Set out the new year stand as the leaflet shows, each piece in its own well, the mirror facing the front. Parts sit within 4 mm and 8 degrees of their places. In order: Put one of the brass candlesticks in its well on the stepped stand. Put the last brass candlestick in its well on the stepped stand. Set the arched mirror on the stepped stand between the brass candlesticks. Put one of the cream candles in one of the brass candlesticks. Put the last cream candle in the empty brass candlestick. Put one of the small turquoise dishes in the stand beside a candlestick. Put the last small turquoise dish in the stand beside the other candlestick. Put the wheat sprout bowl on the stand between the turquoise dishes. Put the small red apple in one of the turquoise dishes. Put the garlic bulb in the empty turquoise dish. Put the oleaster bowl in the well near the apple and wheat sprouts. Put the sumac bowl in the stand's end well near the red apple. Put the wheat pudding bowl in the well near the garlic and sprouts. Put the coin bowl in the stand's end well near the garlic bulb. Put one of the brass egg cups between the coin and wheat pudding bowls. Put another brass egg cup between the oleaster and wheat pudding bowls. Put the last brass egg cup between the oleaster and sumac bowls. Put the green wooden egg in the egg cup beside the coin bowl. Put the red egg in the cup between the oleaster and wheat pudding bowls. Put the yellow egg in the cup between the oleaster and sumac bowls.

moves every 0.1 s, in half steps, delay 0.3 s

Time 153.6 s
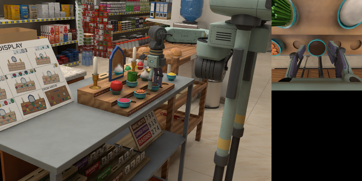C518 R528604596500600500549500587070e613551624

R503464507
R507446516
R514440535
R524446557e539462471
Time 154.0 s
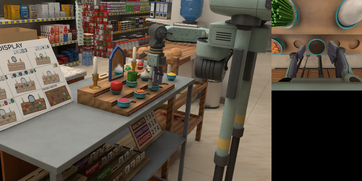C518 R528602596500600500549500587070e613550624

R533460577e550468466
R539476590e548486469
R541490600e545486468
R541500600e537490474
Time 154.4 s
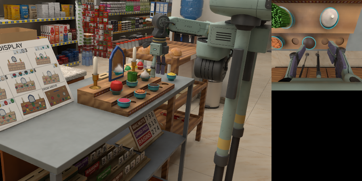C518 R532590605500600500549500587070e618545620

R541506600e530508484
R543512604
R543516604
R542518602
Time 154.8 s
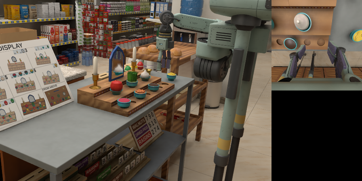C518 R540588625500600500549500587070e628542614

R541520600
R541522600
R535524587
R528526571
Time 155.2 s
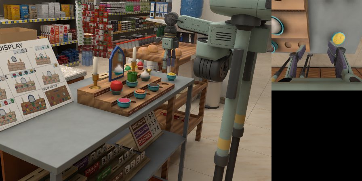C518 R550591647500600499549500587070e631546613

R517526547
R507526521502498499500
R500524504
R499516498
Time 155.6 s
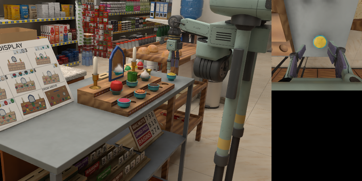C518 R557596664500600499549501587070e631550614

R499508498
hold
hold
hold
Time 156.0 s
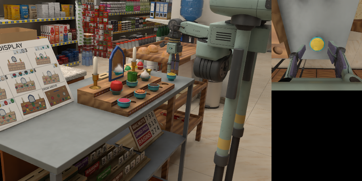C518 R557600665501600500549500587070e631552615

R501508502
R503516501
R503528501
R500534500
R500530500
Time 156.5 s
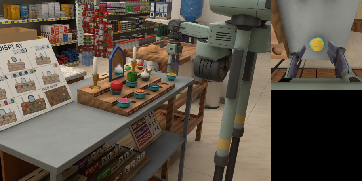C518 R557601665501600500549500587070e631552615

R500518500
R500510500
R500508500
hold
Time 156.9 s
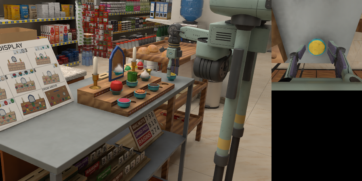C518 R558607665501600500549500587070e631555615

hold
hold
R500500500500500500479
hold
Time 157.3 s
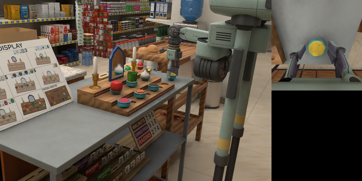C518 R558609665501600500549500587070e632556615

hold
hold
hold
hold
hold
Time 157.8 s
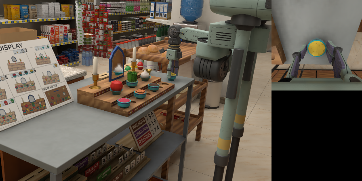C518 R558609665501600500549500587056e632556615

hold
R498496496
R497488493
R493478481
R489472461
